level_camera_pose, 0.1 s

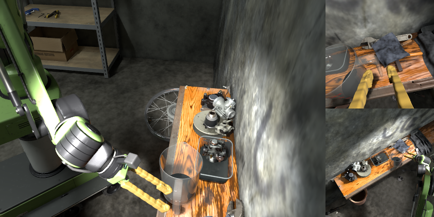R 2 580 349, 71 70 -7, -15 5 -99, 32. Camera 691, 0 63 77, 100 0 0
R501645337571570493485505401032

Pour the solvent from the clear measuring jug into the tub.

R505650337571570493485504401032
